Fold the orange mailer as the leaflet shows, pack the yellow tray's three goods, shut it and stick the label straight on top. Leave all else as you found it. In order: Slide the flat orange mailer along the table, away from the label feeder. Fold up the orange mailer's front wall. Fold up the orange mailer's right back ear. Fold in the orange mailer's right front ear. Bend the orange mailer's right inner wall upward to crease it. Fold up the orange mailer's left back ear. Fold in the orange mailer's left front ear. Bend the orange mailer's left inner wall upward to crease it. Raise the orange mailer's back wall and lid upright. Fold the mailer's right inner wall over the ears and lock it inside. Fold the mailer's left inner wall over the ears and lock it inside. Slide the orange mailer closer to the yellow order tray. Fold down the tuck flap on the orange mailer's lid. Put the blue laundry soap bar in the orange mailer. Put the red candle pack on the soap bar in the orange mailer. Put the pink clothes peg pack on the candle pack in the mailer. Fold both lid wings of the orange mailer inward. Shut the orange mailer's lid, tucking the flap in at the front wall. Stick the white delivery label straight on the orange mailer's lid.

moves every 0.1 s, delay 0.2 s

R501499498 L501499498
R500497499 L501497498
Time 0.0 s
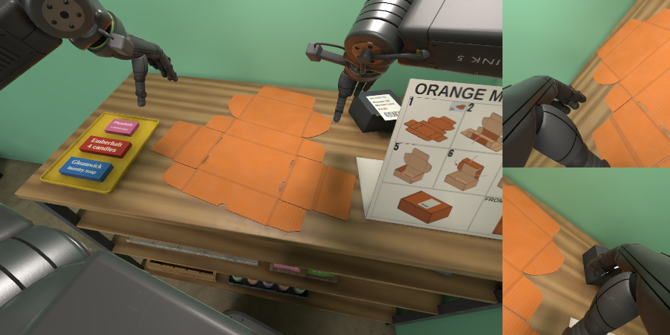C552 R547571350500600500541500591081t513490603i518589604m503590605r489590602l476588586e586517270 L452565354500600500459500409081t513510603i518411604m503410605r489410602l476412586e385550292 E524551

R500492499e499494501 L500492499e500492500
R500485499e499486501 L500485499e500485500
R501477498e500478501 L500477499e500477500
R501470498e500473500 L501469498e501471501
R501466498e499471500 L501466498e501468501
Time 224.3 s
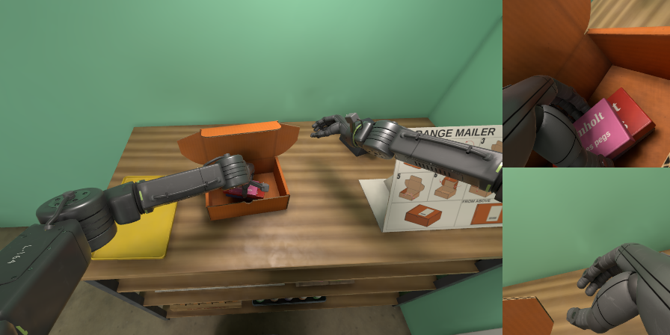C550 R547611380423558527534500594024t513521605i518558605m504557605r490558602l477560592e610564284 L496645355500600500479500402052t512498604i517434605m503433605r489433602l477438592e425589295 E497549

L499500499t500501500i500499500m500499500r500499500l500499500
Lt500501500i500499500m500498500r500498500l500498500
Lt500502500i500498500m500498500r500497500l500497500
Lt500502500i500498500m500497500r500497500l500497500
Lt500505500i500493500m500492500r500493500l500493500
Lt500504500i500490500m500488500r500491500l500491500
Lt500501500m500491500l500490499
Lt500498500m500497500
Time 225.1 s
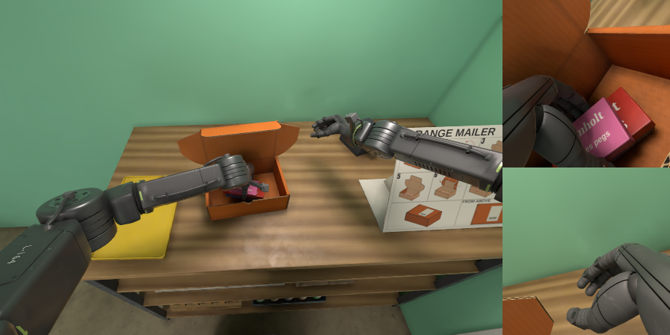C550 R547611380423558527534500594024t513521605i518558605m504557605r490558602l477560592e610564284 L496645355500600500479500402065t512503604i517426606m503425605r489425602l477429592e425589295 E497549

Lt500496500l500496499
Ll500497499
L499495499
L499480499e497488505
L498463499
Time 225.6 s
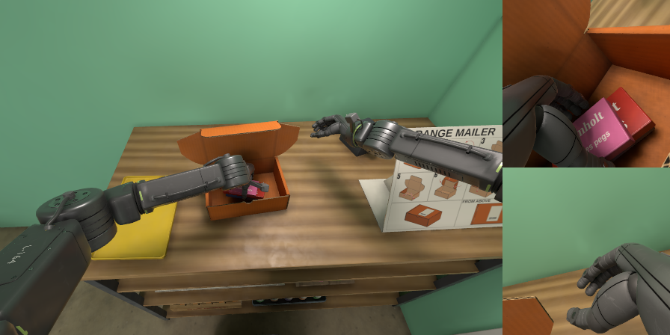C550 R547611380423558527534500594024t513521605i518558605m504557605r490558602l477560592e610564284 L496645355500600500479500402065t512499605i517422605m503422605r489421602l477421590e425589295 E497549

L492454496500498497500
L483454492499495494500
L470463487499490490500
L459472483499486487500
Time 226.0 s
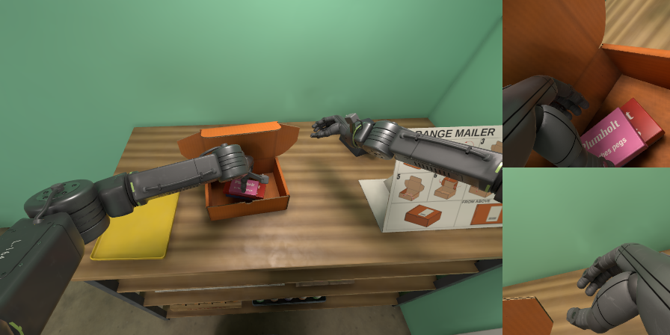C550 R547611380423558527534500594024t513521605i518558605m504557605r490558602l477560592e609564284 L494633354502600500481501402065t512499605i517422605m503422605r489421602l477421590e420584296 E497549

L451479481499484484500e449498472
L449482480499483483500e448497467
L450484483500483482500
L453486487501483482500
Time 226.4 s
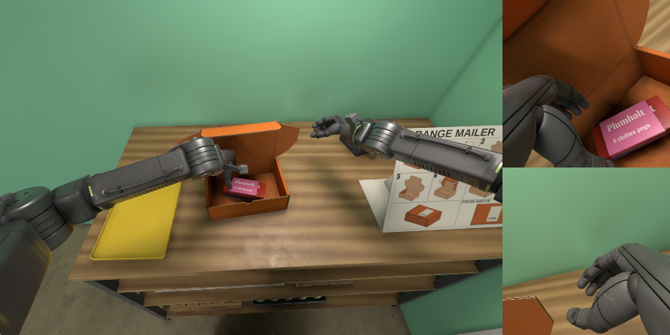C550 R547611380423558527534500594024t513521605i518558605m504557605r490558602l477560592e610564284 L481625349518598501497502400065t512499605i517422605m503422605r489421602l477421590e405583289 E497549

L457488492503484482500
L460489496504484482500
L463490500506484483500
L464490502506484483500
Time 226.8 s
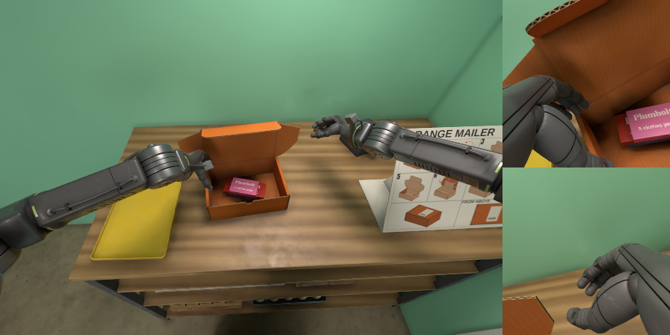C550 R547611380423558527534500594024t513521605i518558605m504557605r490558602l477560592e610564284 L468620347537593509516503401065t512499605i517422605m503422605r489421602l477421590e392583277 E497549

L465491502507484483500
L465491502507485482500
L465491503507484482500
L465491503507484482500e484495473
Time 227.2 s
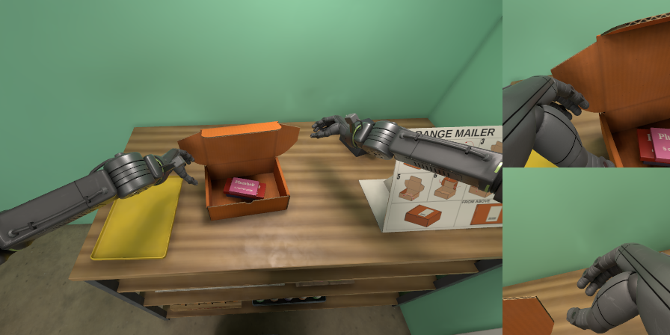C550 R547611380423558527534500594024t513521605i518558605m504557605r490558602l477560592e610564284 L457617348551583523534505406065t512499605i517422605m503422605r489421602l477421590e385582266 E497549

L466491503507484482500
L467491504507484483500
L469492509507485484500
L472493516506487486500
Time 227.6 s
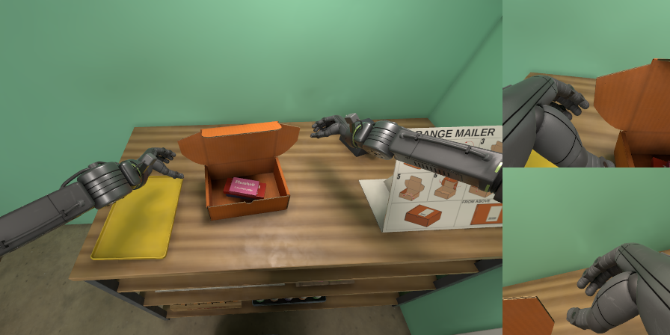C550 R547611380423558527534500594024t513521605i518558605m504557605r490558602l477560592e610564284 L446613350561569539551503414065t512499605i517422605m503422605r489421602l477421590e380581257 E497549

L477495529
L483497539502495495500
L489497533
hold
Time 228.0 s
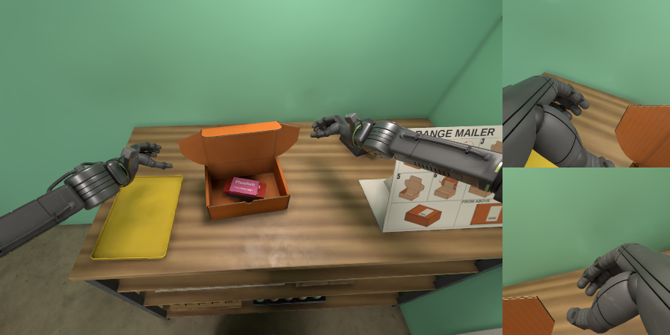C550 R547611380423558528534500594024t513521605i518558605m504557605r490558602l477560592e610564285 L438611359564559549560500420065t512499605i517422605m503422605r489421602l477421590e380582257 E497549

L498499506
hold
hold
hold
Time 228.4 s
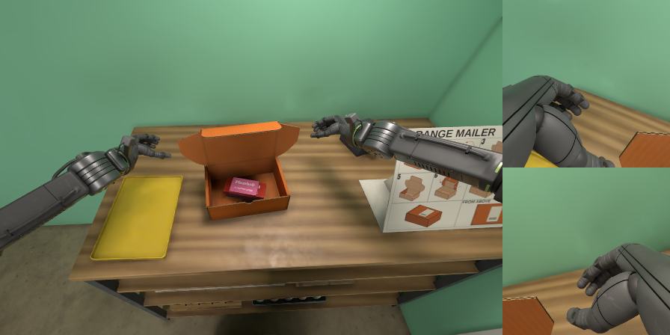C550 R547611380423558527534500594024t513521605i518558605m504557605r490558602l477560592e610564284 L437611363564558549561499421065t512499605i517422605m503422605r489421602l477421590e382583260 E497549

hold
hold
L501499499
L501499499
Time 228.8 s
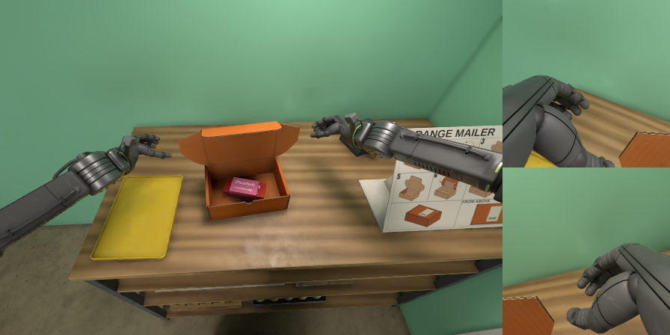C550 R547611380423558527534500594024t513521605i518558605m504557605r490558602l477560592e610564284 L437611364564558550561500421065t512499605i517422605m503422605r489421602l477421590e382583260 E497549

hold
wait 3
Le506514498
Le511525494
Le517534492
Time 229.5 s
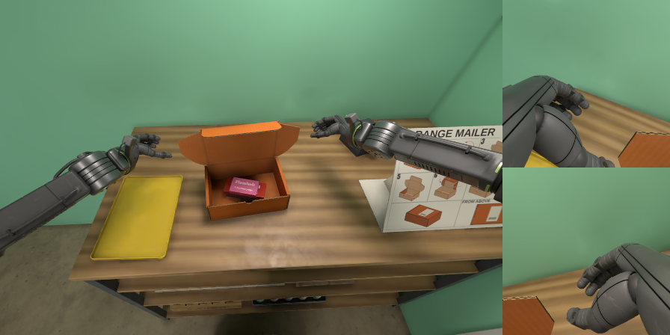C550 R547611380423558527534500594024t513521605i518558605m504557605r490558602l477560592e610564284 L437611364564558550561500421065t512499605i517422605m503422605r489421602l477421590e382584260 E497549

Le521537492
L500500499e524539492
Le525536493
hold
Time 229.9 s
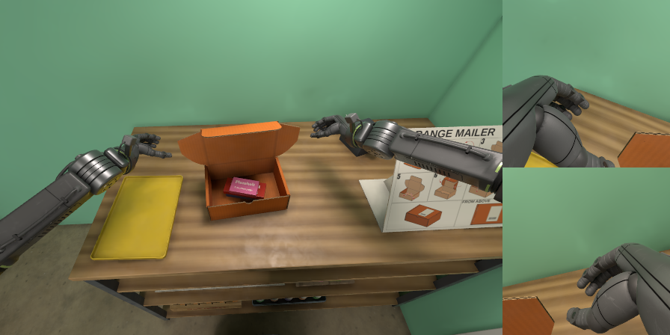C550 R547611380423558527534500594024t513521605i518558605m504557605r490558602l477560592e610564284 L437611364564559549561500421065t512499605i517422605m503422605r489421602l477421590e388595257 E497549

hold
hold
hold
hold
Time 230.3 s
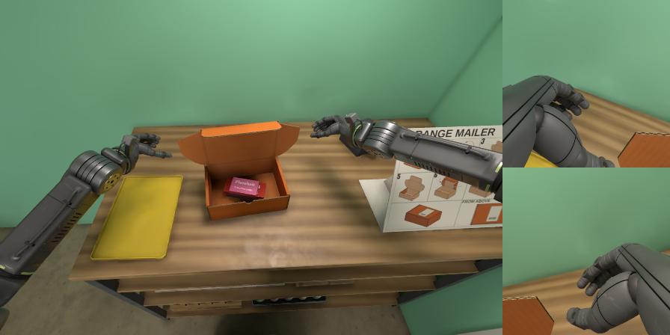C550 R547611380423558527534500594024t513521605i518558605m504557605r490558602l477560592e610564284 L437611364564559549561500421065t512499605i517422605m503422605r489421602l477421590e392601256 E497549

Re499505500
Re499514497
Re499522494
Re498527492
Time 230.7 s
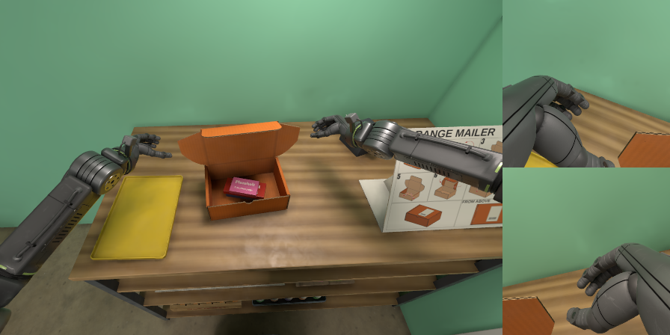C550 R547611380423558527534500594024t513521605i518558605m504557605r490558602l477560592e610566284 L437611364564558550561500421065t512499605i517422605m503422605r489421602l477421590e392601256 E497549

Re496530492
Re494533491
Re492536490
Re489538491
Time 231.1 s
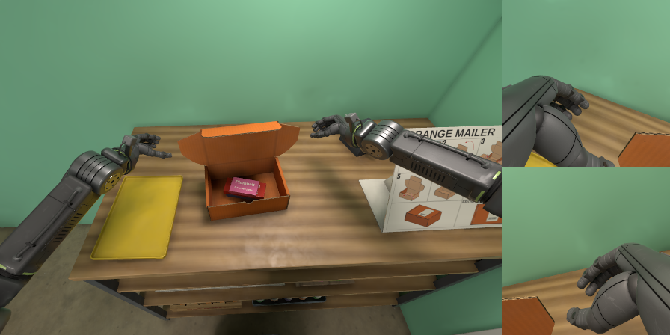C550 R547611380423558527534500594024t513521605i518558605m504557605r490558602l477560592e609575281 L437611364564558550561500421065t512499605i517422605m503422605r489421602l477421590e392601256 E497549

R500499499e485540491
R500499499e480542491
Re475544491
Re470545492
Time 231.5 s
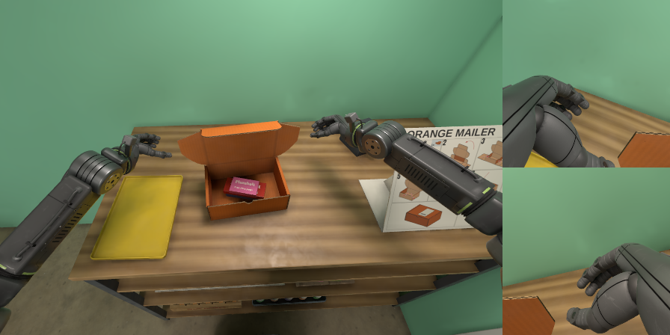C550 R547611380423558527534501594024t513521605i518558605m504557605r490558602l477560592e605587278 L437611364564559550561500421065t512499605i517422605m503422605r489421602l477421590e392601256 E497549

Re470539493
R502500499
hold
hold
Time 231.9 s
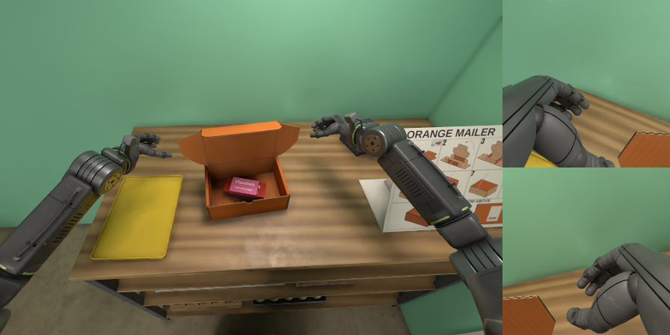C550 R547611380423558527534501594024t513521605i518558605m504557605r490558602l477560592e597599275 L437611364564558550561500421065t512499605i517422605m503422605r489421602l477421590e392601256 E497549

R500499499
hold
hold
R490499500501497502500t500496500i500504500m500504500r500503500l500504500 L512500502502504497500t500496500i500504500m500504500r500505500l500504501
R480499501502494504500t500494500i500506500m500506500r500505500l500506500 L524500505504507495500t500490500i500510500m500510500r500510500l500510501
